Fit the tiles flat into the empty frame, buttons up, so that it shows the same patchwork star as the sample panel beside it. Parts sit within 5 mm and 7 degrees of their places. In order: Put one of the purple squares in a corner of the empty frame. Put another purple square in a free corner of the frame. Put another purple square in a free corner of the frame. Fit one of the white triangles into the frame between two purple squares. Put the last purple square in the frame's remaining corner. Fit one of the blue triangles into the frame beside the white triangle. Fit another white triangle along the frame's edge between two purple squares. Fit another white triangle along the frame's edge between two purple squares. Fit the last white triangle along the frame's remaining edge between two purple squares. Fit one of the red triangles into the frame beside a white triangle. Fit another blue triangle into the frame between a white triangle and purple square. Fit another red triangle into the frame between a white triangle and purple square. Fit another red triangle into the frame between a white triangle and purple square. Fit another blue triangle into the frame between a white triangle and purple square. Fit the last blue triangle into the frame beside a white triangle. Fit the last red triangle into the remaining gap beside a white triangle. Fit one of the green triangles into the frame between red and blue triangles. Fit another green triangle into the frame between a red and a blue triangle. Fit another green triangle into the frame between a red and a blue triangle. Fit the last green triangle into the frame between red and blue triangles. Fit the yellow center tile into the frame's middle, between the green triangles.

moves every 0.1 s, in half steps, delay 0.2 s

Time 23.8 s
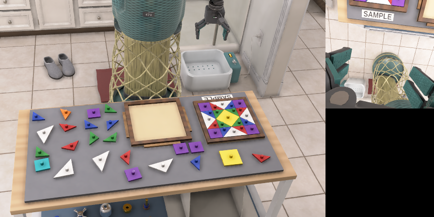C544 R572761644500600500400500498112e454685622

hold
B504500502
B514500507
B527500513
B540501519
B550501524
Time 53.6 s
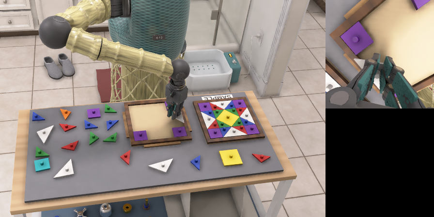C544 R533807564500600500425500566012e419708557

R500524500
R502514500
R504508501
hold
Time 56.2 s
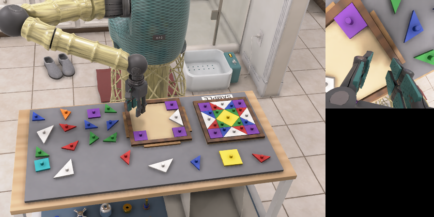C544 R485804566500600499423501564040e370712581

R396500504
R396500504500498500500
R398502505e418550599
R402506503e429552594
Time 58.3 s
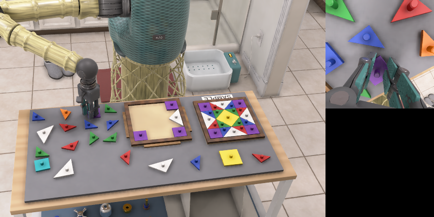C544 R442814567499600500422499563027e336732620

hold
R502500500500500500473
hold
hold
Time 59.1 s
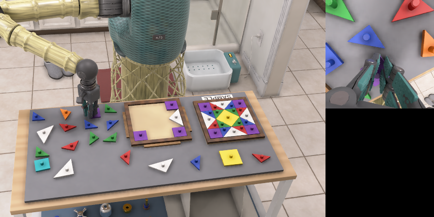C544 R441814567499600500422500563012e336732620

R502478500
R506458501
R528448504
R555452509500502500500
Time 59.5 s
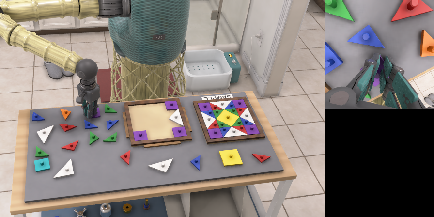C544 R442811567499600500422500563012e336731621

R583466513
R601480518500502500500
R606490520500504500500e576452402
R606498520
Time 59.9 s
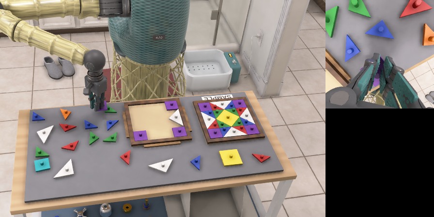C544 R455803570499600499423499563012e346721606

R604504518500502498500
R597508517500502498500
R579516514
R559520511500502498500
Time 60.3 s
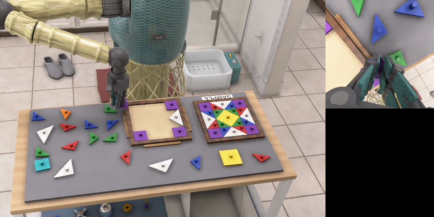C544 R477803574498600499424499565012e365712586

R532514505e526506474
hold
hold
hold
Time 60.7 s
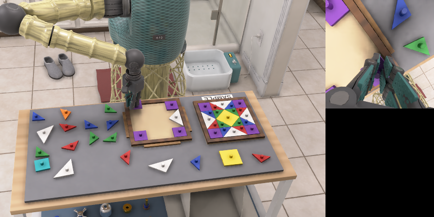C544 R487806576499600499425499566012e373712579

R500512500500500498500
R500524498
R498528498
R500524500
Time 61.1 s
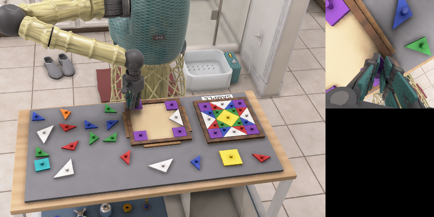C544 R487808575500600500425500566012e372713579

R500516502
R497508504
hold
R498500502
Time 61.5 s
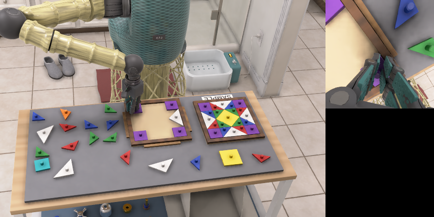C544 R487812575500600500425500566012e372715579

hold
hold
R500500500500500500510
R500500500500500500507
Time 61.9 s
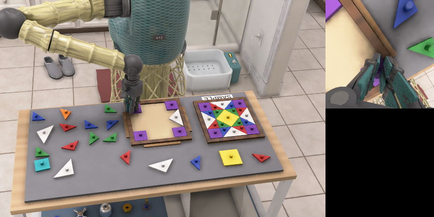C544 R486812576500600500425500566012e372715579

hold
hold
R502488500
R502468500
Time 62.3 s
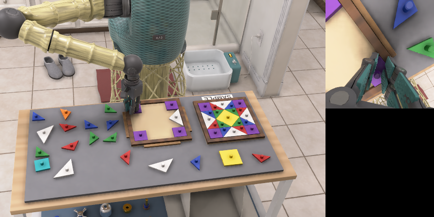C544 R486812576500600500425501566019e372715579

R489460494
R468468483
R444480469500500500521
R424490456e434522561
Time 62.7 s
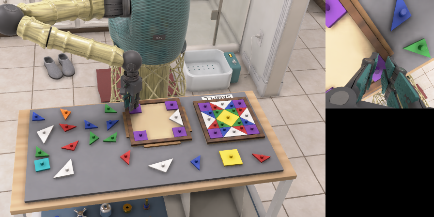C544 R483806574500600499425501566019e368712583

R415496450500498502500e427530566
R413498450e433532565
R413498450
R413500450
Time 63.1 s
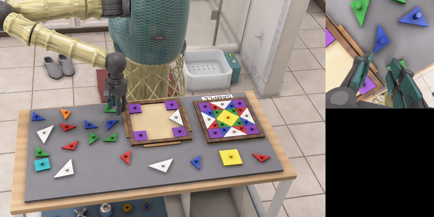C544 R466804564500600500424501565040e353718597

R415504450500498502500
R416506453
R427510458
R444518467
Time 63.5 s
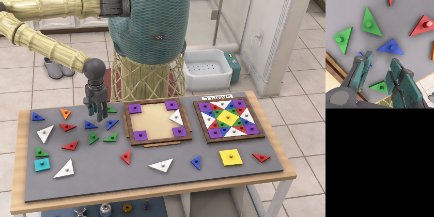C544 R447805553500600500424500565040e343724610

R465516478
hold
R498500500
hold
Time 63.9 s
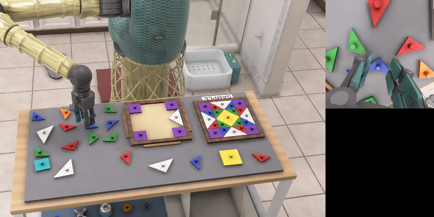C544 R439808548500600500424500565040e340727614

R502500500
R502508500500498500490
R502518500
R500526500500500500489
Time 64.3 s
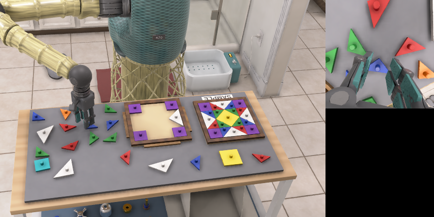C544 R439808548499600500423500564038e340727614

R500528498
R502522500
R502512500e500510498
R502506500
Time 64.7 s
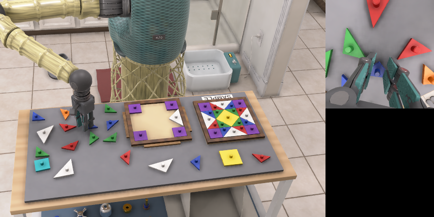C544 R439814548499600500423500564027e341728612

hold
hold
R500500500500500500473
hold
hold
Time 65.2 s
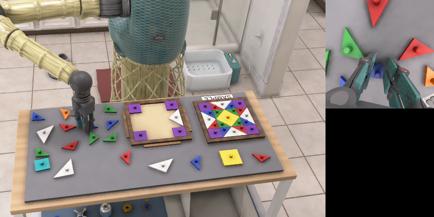C544 R439814548500600500423500564027e340729612

hold
hold
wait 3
R502480502
R506458501
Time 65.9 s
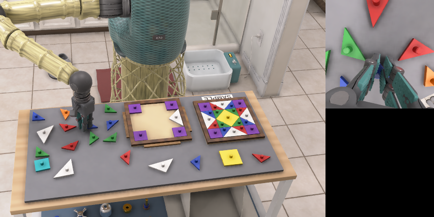C544 R439814548500600500423500564012e340729613

R528448502
R556452505
R584464505
R600480505
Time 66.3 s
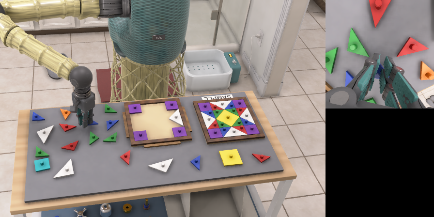C544 R442806549500600500423500564012e343724610

R606492506e574464416
R607498504e573470420
R606500506500502500500e579472421
R608500507e583474424
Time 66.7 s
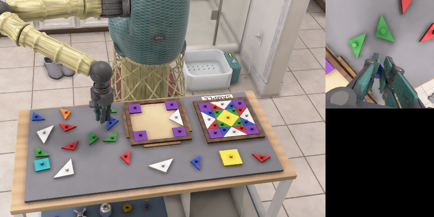C544 R463802550499600500423499564012e357716593

R609498505
R608500507
R608500507
R606500506
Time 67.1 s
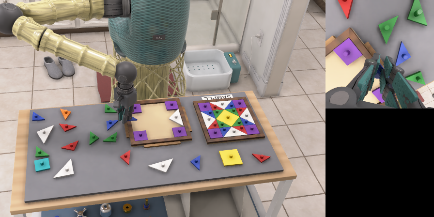C544 R486802551498600500424499565012e377710576

R606498506498502498500e593492448
R607500504
R603504504
R594508504500500498500
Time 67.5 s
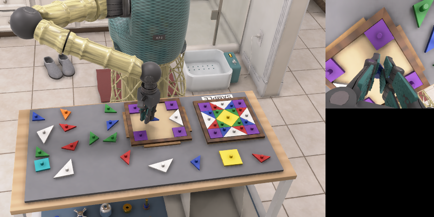C544 R510802553499600499424499565012e399707565

R578516506
R558520503
R530514501
hold
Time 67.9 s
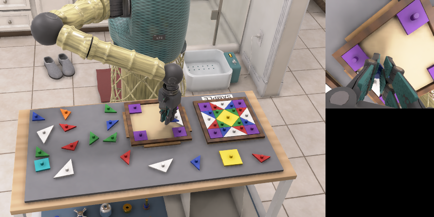C544 R528805554499600500424499565012e416707558

hold
hold
hold
hold
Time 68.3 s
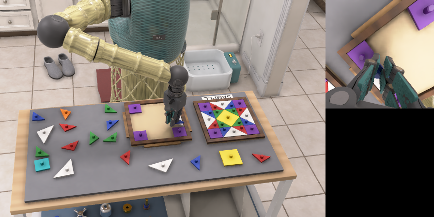C544 R530806554500600499424500565012e417707557

R500510500
R500522498
R500528498
R500524500
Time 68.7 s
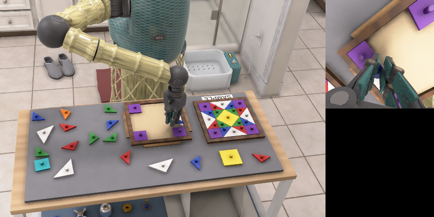C544 R531808554500600500424500565012e417709557

R502514500
R504506501
R504502501
R502502500
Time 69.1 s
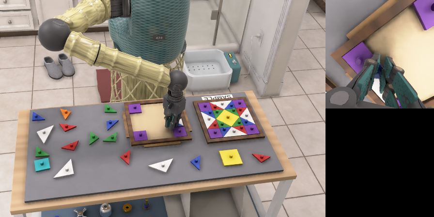C544 R531812553500600500424500565012e418710556

hold
hold
hold
R502500500500500500510
R502500500500500500507
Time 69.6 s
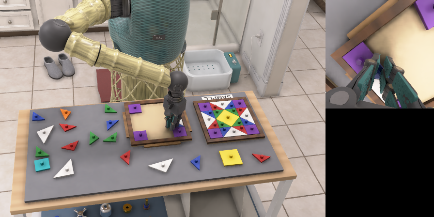C544 R531813553500600500424500565012e419710556

hold
hold
R500488502
R500468502
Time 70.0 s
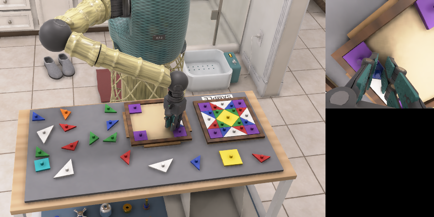C544 R531813553500600500424500565019e419710556

R498458486
R492466460e485496506
R486482433500502500521
R479492412500504500500
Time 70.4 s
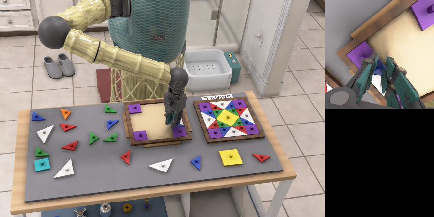C544 R531806551500600499424500565019e417708557

R477494399500504500500
R477496397
R477500397500502500500
R476500395498504500500
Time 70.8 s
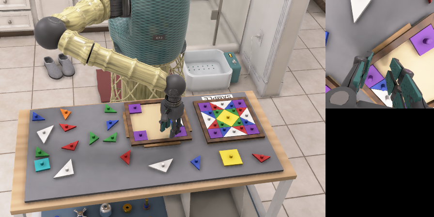C544 R526804532500600500426500567040e414710558

R477502397
R478506404498502502500
R483512416498502502500
R486518433498504500500
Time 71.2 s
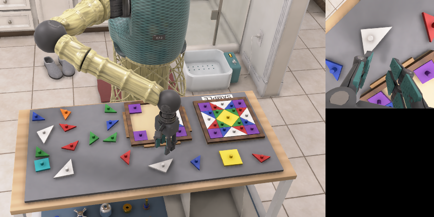C544 R521804510500600500427500569040e415714556

R490516458
R497508483
hold
R502500502
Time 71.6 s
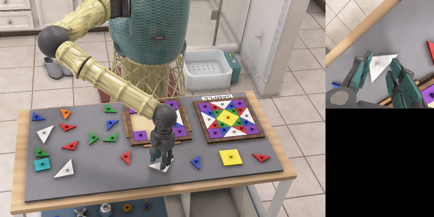C544 R519808498500600500429500570040e417717555

hold
R500506500500500500490
R498516500
R498526500498500502490
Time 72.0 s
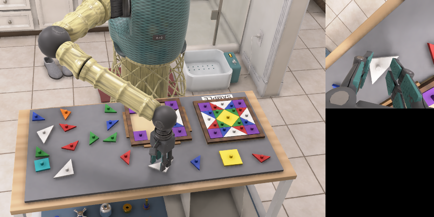C544 R519808498500600500429500570040e417717555

R500528500
R502524502500500500500e501518496
R500514502
R500506500
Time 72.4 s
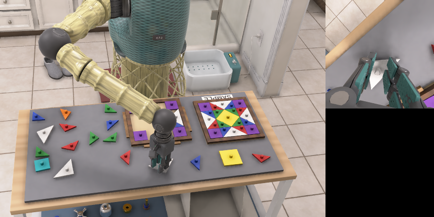C544 R518813498499600499429500570027e418720554

hold
hold
R500500500500500500473
hold
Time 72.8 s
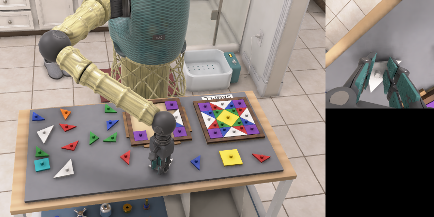C544 R519814498499600499429500570027e418721554

hold
hold
hold
hold
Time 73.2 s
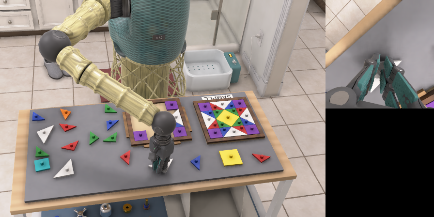C544 R518814498500600499429500570012e417721554

R502478502
R501458506
R498446528500502500500
R493450558500506500500
R489464587500508500500
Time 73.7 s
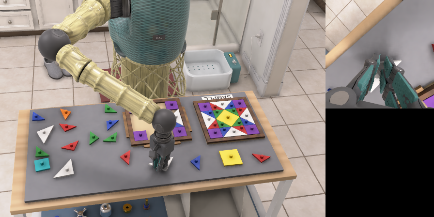C544 R518809499500600499429500570012e415717555

R484480605502508500500
R485492611502506500500
R485498613502506500500
R487500613502508500500e463490519
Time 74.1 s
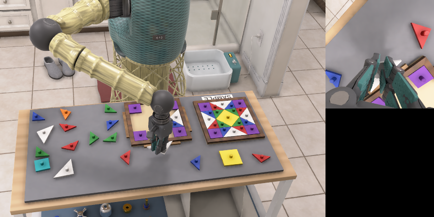C544 R515802518500600498433501574012e406710561

R485500613502508500500e463494519
R485500613502506500500
R485500613504506501500
R486500615504508501500
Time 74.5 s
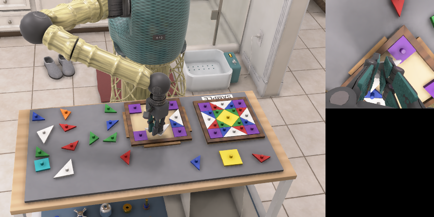C544 R512802541500600498436501577012e398707565

R487500613502508500500
R485504609502508500500e489496508
R486510603502506500500
R489516585502506500500
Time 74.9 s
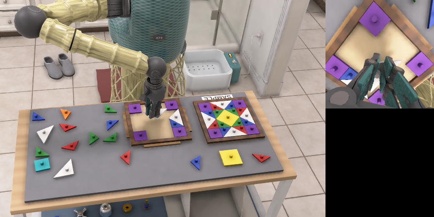C544 R509802565500600499441501580012e394704568

R493520562502506500500
R497514532
R498506510
R500500502
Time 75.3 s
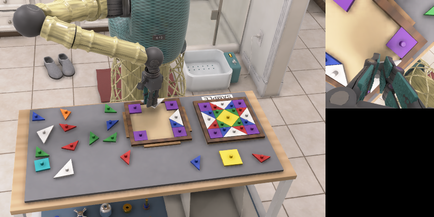C544 R506806581499600499444500583012e395704567

hold
R502502500
R502512498
R502524498
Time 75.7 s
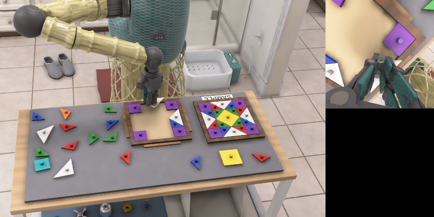C544 R506806582499600500444500583012e395705567

R502526500
R500524500
R500516500
R500508502
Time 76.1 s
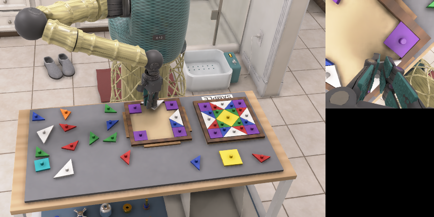C544 R506811582499600500444500583012e396707566

hold
R502500502
hold
hold
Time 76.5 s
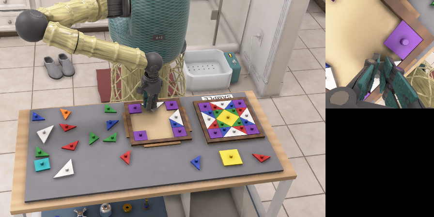C544 R506812582499600500444500583012e396708565

R500500500
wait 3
R500500500500500500510
R500500500500500500507
hold
hold
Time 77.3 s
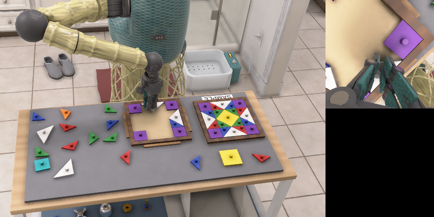C544 R506813582500600500444500583019e396708565

R502488502
R502468502e491488509
R486458496
R460466484500502500500
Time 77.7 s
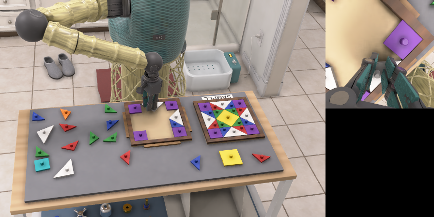C544 R506811582500600500444500583019e395707566

R431480473500502500521
R410490464500502500500
R401496460500502500500e390528570
R397498458500504502500e393534575
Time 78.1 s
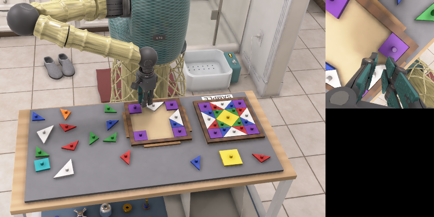C544 R496805578500600500445500584035e379706577

R395500458
R397500458500502502500
R397500458500504500500
R396500456
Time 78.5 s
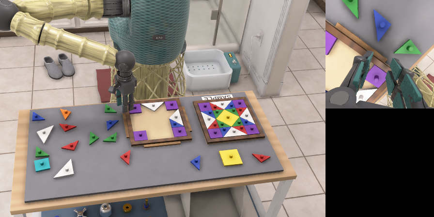C544 R473804568500600500447500585040e357714594

R395500458500502502500
R396500456499502504500
R398500456500504502500
R398500456
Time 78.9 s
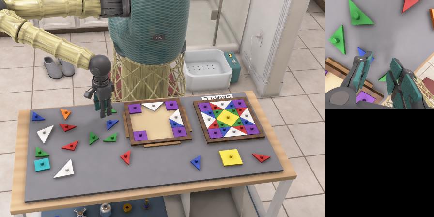C544 R451804559500600500449500586040e342722611

R395500458500502502500
R396498456497504504500
R396500456
R396500456500502502500
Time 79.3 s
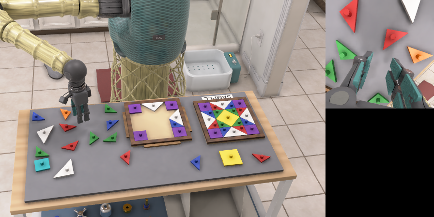C544 R428804550501600500450500587040e333731626

R398502456500502502500
R401506458500504502500
R414510465
R434514472500502502500
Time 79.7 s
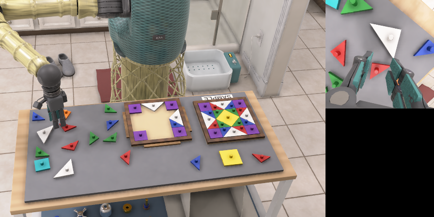C544 R406804541500600500452500588040e329737635

R459514479
R481508491
R496500497
hold
